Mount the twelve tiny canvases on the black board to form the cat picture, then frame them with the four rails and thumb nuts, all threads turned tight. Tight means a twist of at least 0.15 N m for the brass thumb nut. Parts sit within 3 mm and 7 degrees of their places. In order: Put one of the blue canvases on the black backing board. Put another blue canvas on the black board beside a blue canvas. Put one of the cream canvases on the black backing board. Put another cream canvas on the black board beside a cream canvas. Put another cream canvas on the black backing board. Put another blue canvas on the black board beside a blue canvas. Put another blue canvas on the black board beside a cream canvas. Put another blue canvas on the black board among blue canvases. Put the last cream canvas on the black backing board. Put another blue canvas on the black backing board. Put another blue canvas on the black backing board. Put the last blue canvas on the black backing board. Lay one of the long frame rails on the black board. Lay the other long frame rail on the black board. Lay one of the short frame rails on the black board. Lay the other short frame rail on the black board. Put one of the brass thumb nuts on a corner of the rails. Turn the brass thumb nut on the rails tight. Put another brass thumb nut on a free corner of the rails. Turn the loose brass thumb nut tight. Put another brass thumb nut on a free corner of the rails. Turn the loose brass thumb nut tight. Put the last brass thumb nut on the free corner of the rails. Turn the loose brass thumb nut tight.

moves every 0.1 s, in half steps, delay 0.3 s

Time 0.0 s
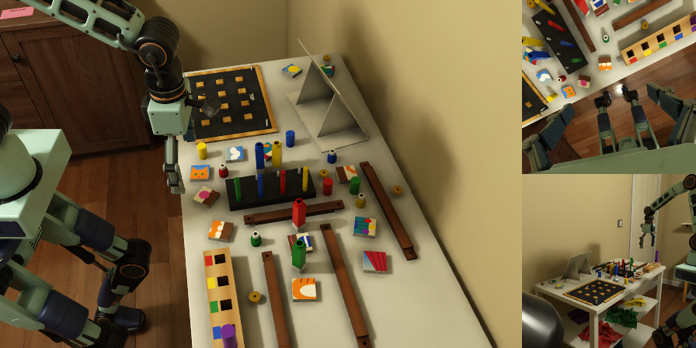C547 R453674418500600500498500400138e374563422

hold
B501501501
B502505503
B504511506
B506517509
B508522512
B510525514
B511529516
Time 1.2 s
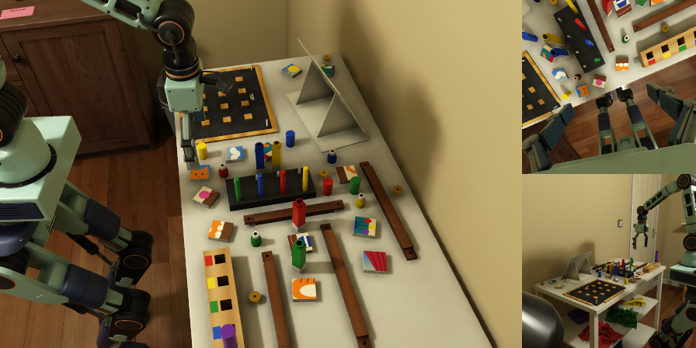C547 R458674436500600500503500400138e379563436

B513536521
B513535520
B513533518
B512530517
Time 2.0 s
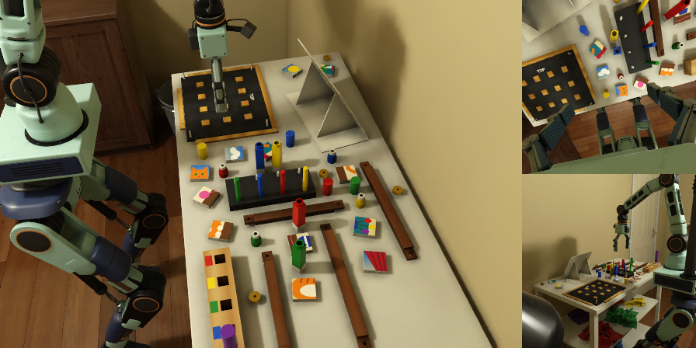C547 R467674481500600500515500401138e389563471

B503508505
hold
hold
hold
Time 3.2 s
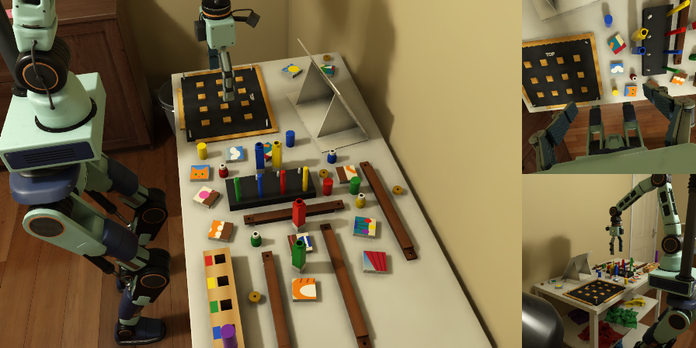C547 R465678491494600497538500407122e393564482

R455592444473412518471
R459590448471416513500
R466584452474428508500
R473574462479440504500
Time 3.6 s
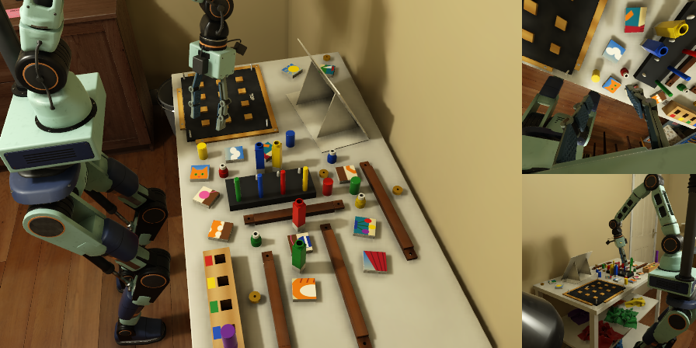C547 R456697479485595474586500449064e403568484

R481558477487460501500
R492540491493480498500
R497522497
hold
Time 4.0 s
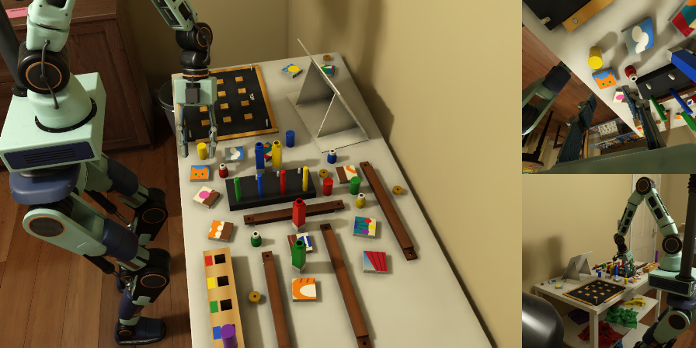C547 R449714470498588453600501497057e412573491

hold
hold
hold
R501518501
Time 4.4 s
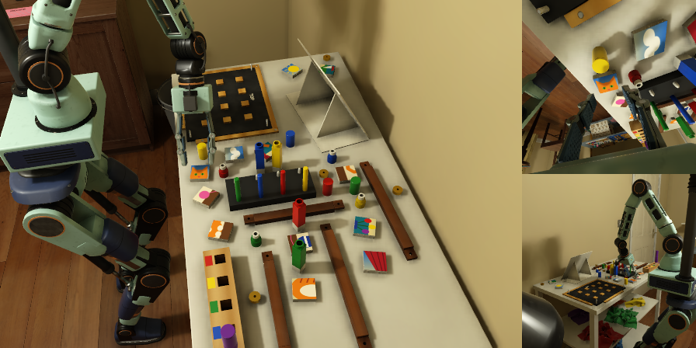C547 R448718469501587451600500503057e415575495

R501536501
R501538501
R500528500500500500485
R500516500
R500506500
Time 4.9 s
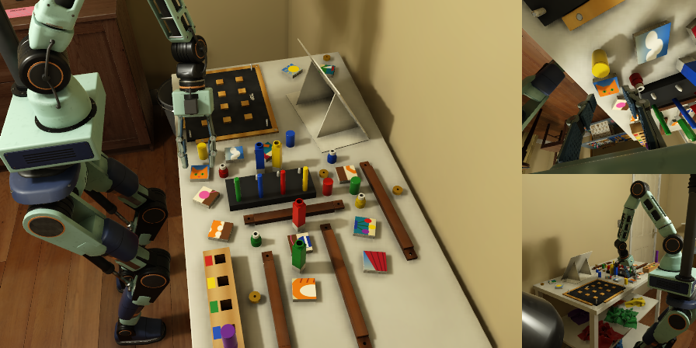C547 R448722469501587451600500502057e418578497

R501502501
hold
R501502501500500500492
hold
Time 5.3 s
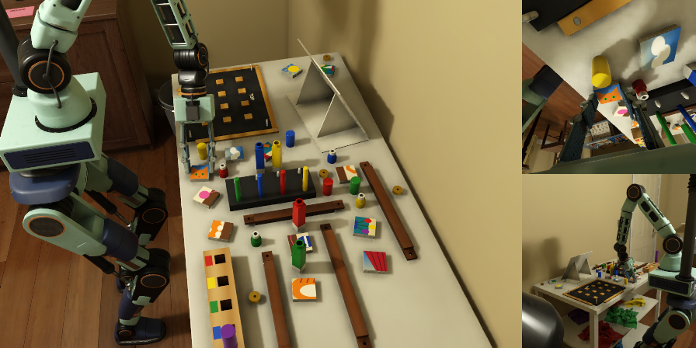C547 R448726469501587451600500502049e422581500

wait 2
R500480500
R500458503
R504438510500506500500
R511430523500516500500
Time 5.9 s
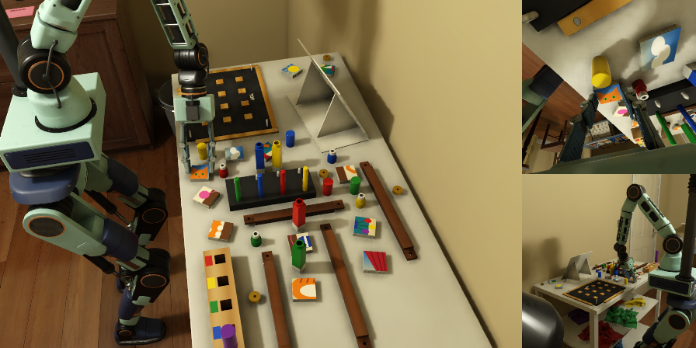C547 R448726469501587451600500502049e422581500

R523440550500532500500
R536456579499546501500
R544476599500556503500
R547492607501562501500
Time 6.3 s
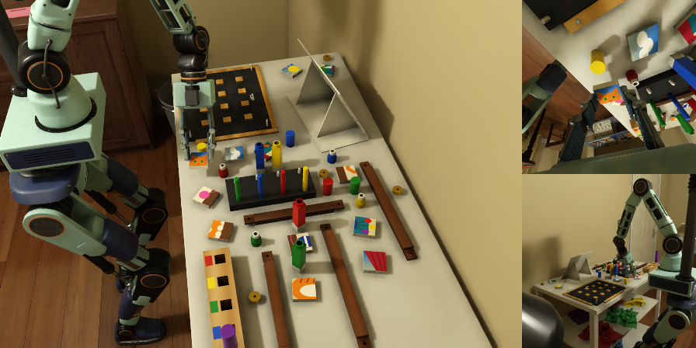C547 R449714472499588452600499497049e413574494

R545506609500564500500
R546514610500564500500
R547518607500562500500
R548516609501562499500
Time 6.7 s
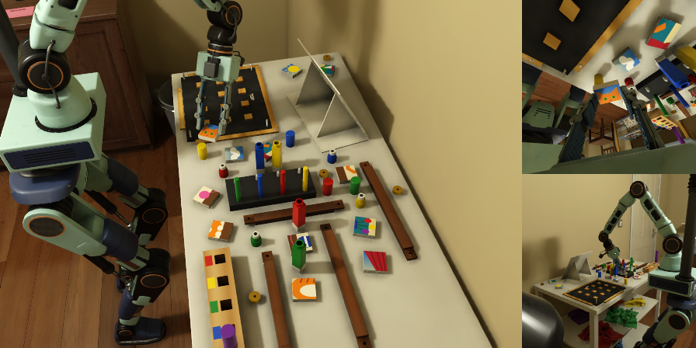C547 R458707491480587456591500459049e420579498

R547518607501562499500
R547518605501562499500
R541520593500554500500
R535524577501546499500
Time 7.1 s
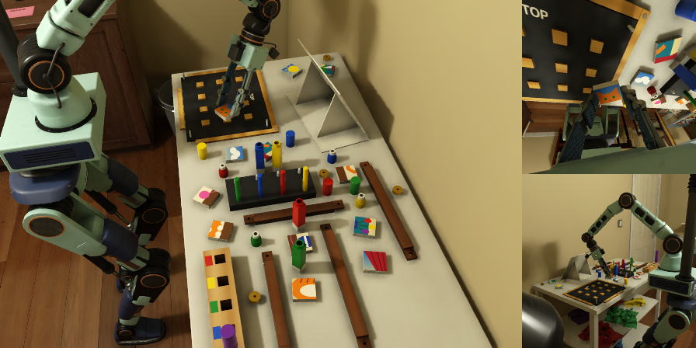C547 R468710515461587470562500421049e433594506

R521530549501530499500
R512532524501516499500
R504522510
R501508501
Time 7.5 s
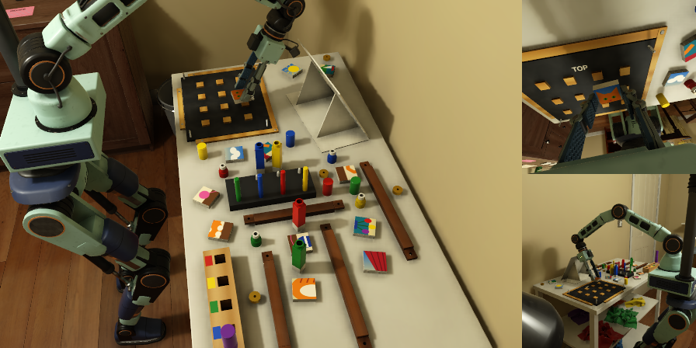C547 R476714536452587487526500403049e441609511

hold
hold
R500512500499500499500
R499522499
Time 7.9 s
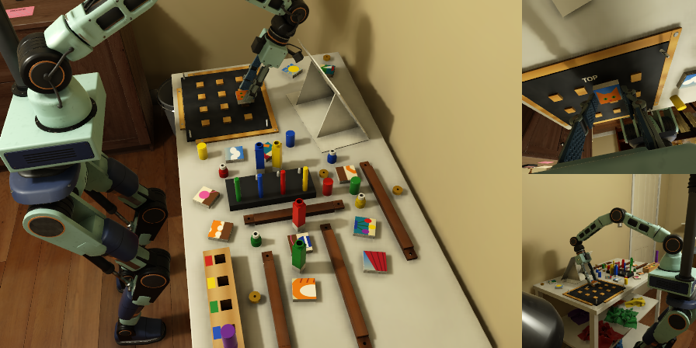C547 R478718539452587491519500402049e443613512

R499524499
R501518499
R503512500
R500508500500502500510
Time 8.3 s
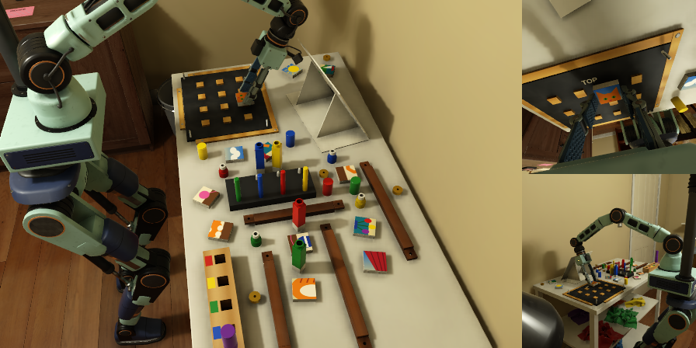C547 R478721539452587491519500402049e443614512

R500504500500502500508
R500502500
R500502500
hold
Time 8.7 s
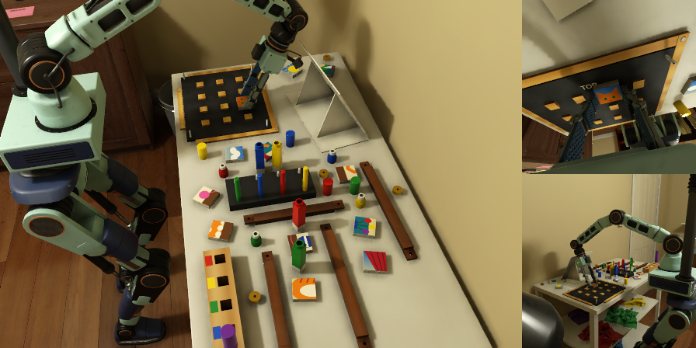C547 R478724539452587491518500402049e444616513

hold
hold
hold
hold
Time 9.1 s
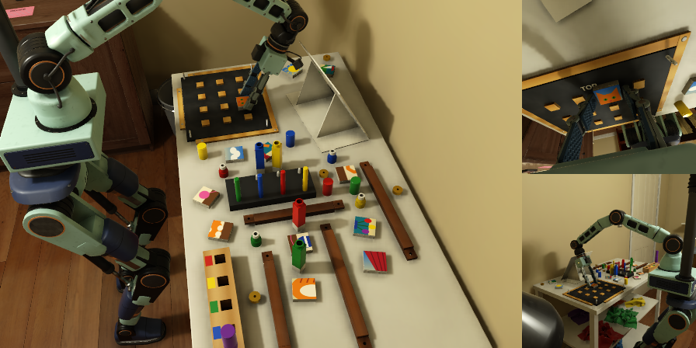C547 R478724538452587491518500402057e444616513

R500480500
R499462496499502499507
R495458474500522492500
R490464446500548486500
R488470415499572479500
R486480398495588474500
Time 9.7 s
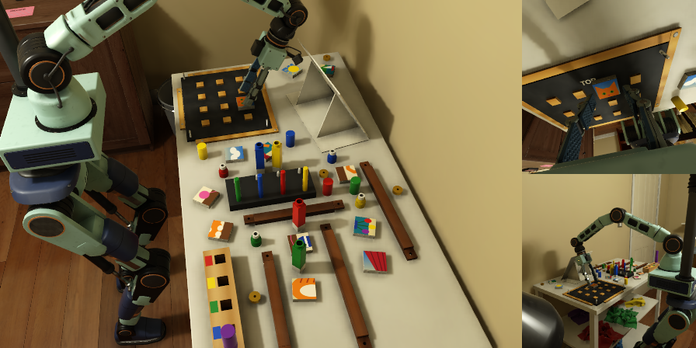C547 R478719538453588492515499401064e443613512

R483486389489594471500
R483492389484594474500
R482498388479594478500
R483504389476592484500
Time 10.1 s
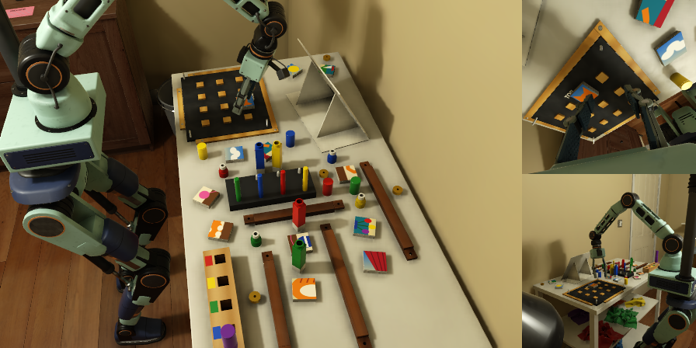C547 R475714518471595512459500409064e433591499

R484512399475584488500
R485518418478570494500
R490526446483544497500
R497530473490522498500
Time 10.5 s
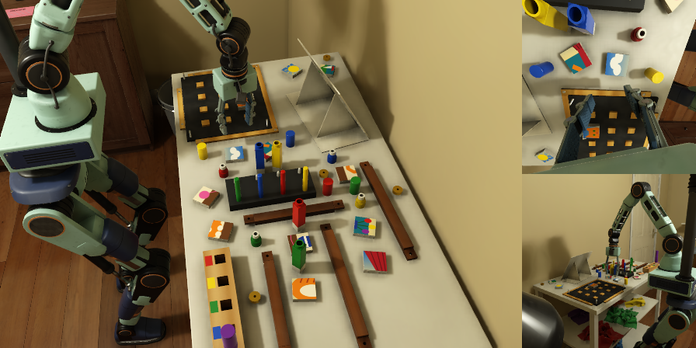C547 R472714494496599509409500459064e419577492

R499520493
R500506500
R500500500
hold
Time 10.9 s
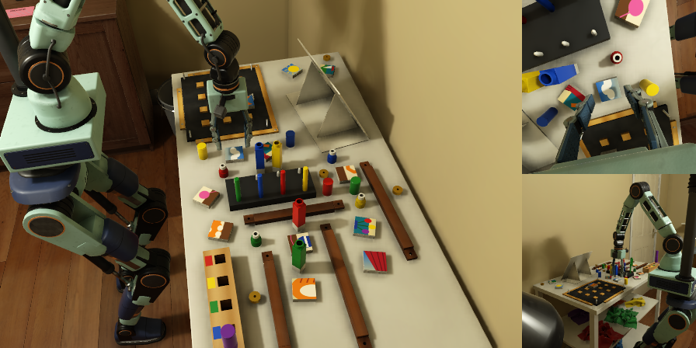C547 R470719484500600500401500488064e419578495

R500504500
R500518500
R500532500
R501534501
R500526500500500500478
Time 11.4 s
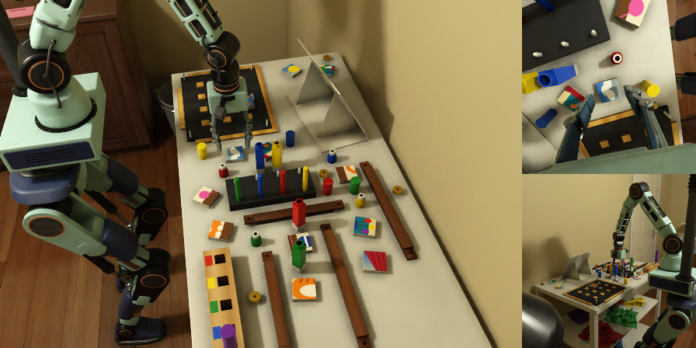C547 R470719484500600500401500487064e419578496

R500516500
hold
hold
hold
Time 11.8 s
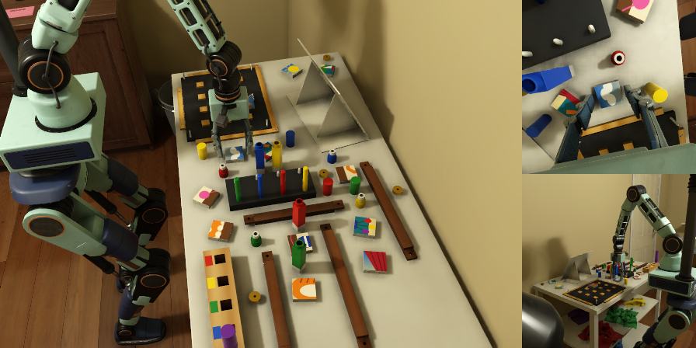C547 R470726484500600500401500487064e424582496

hold
R500500500500500500492
hold
hold
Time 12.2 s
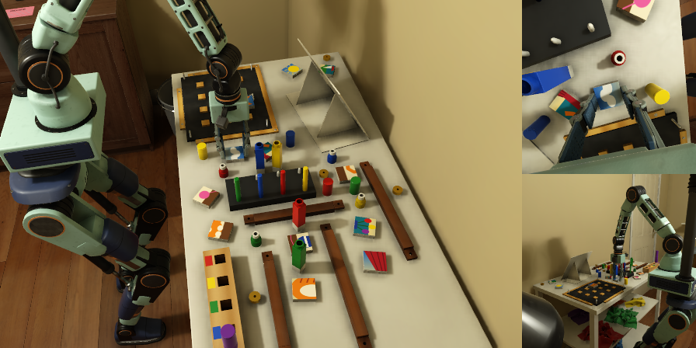C547 R470727484500600500401500487049e425583496

R500480500
R500458506
R499454531
R503460561
R505466589499498501500
R504472606
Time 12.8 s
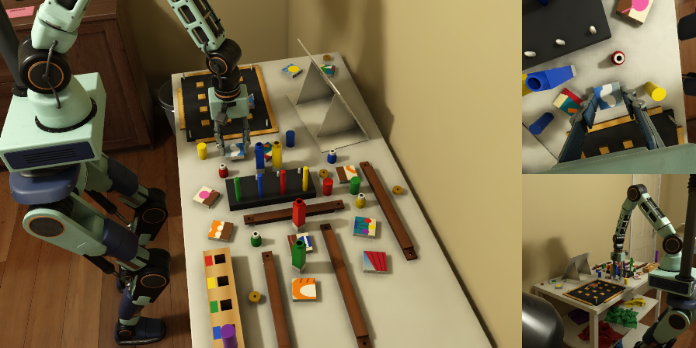C547 R470722484500600500401500487049e421580496

R507480615500496500500
R505488616
R505494619
R504498618500496500500
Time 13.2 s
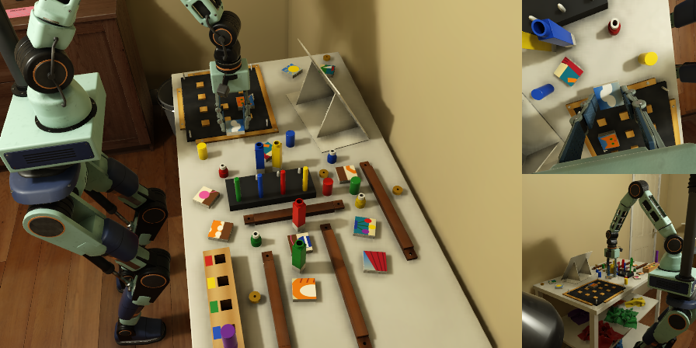C547 R471714502500600499401500486049e414578505

R505502616
R505506616
R504512601503498500500
R505518584
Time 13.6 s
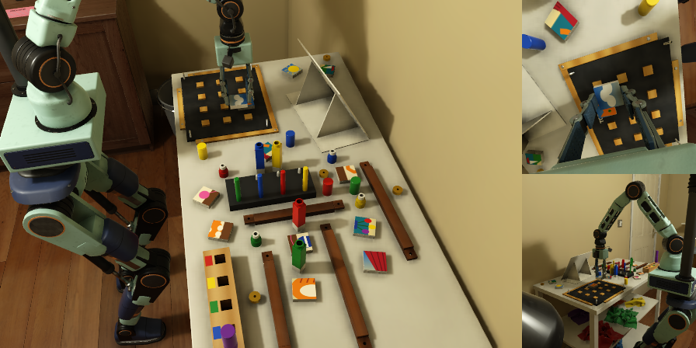C547 R472713528500600499401499484049e411581516

R503528552501498499500
R499532525
R500520508
hold
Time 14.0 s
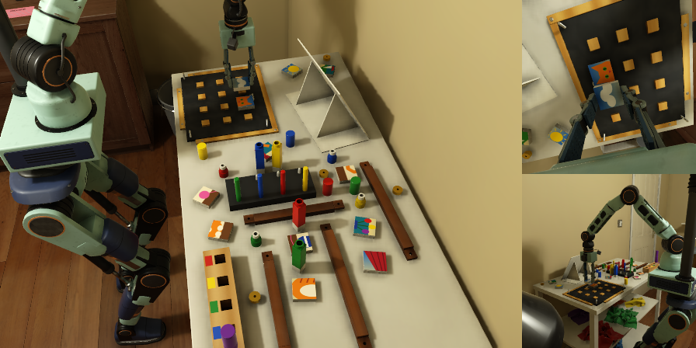C547 R473715550499600499402499482049e411588527

hold
hold
hold
R500510500
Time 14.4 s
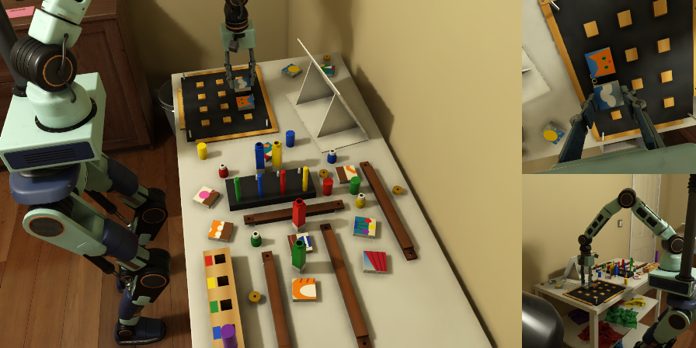C547 R472720554500600499402500481049e412591530

R500520500
R500522500
R500518500
R500512500
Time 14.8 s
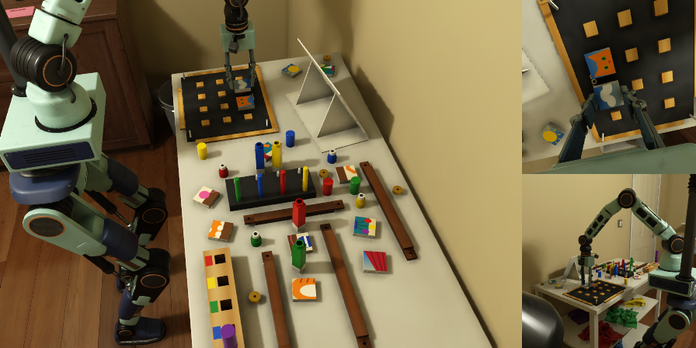C547 R472721554500600499402500481049e412591530

R500508500500500500510
R500506500500500500508
hold
hold
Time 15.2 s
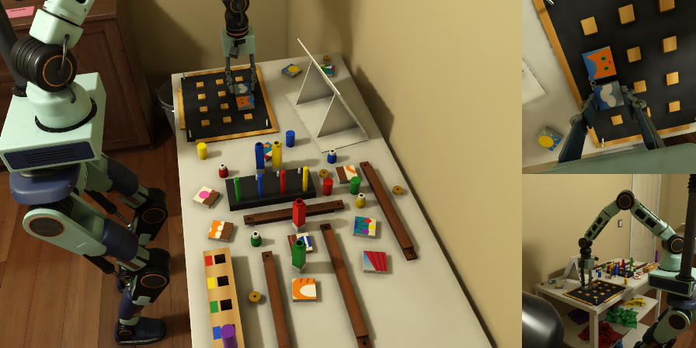C547 R472724554500600499402500482049e414593531

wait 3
R499482499
R497462494500500500507
R494456470500504500500
R490464437500510500500
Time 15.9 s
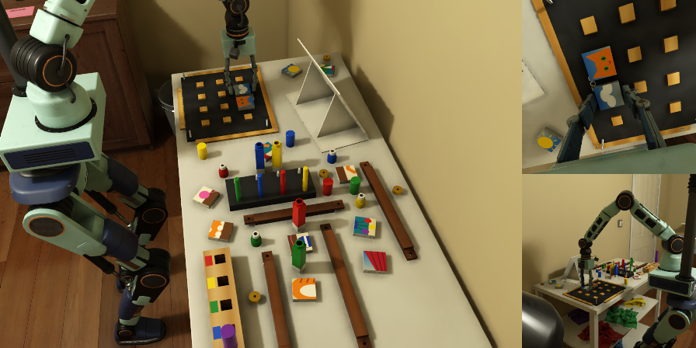C547 R472725554500600499402500482057e414594531

R487472411500516500500
R482476393500520500500
R479482385501522501500
R479486388501520501500
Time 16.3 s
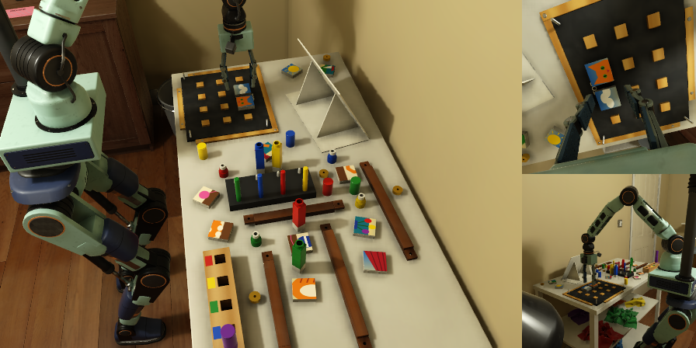C547 R471717547500600500401500485064e410587526

R481488383499520501500
R479490385499520501500
R479492385499522501500
R479496385499522501500
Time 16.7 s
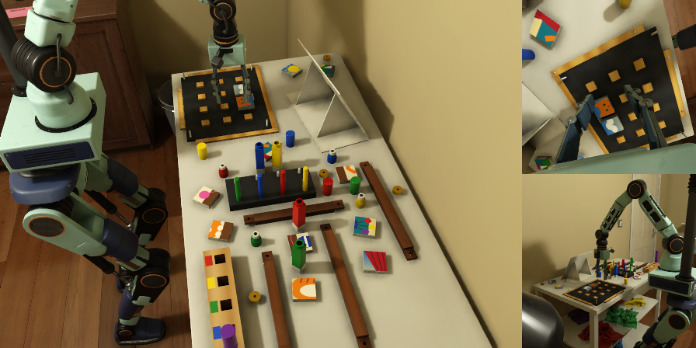C547 R467713522500600501400500500064e408578513

R482498385497520500500
R481500383499520501500
R479502385499520501500
R481506383499520501500
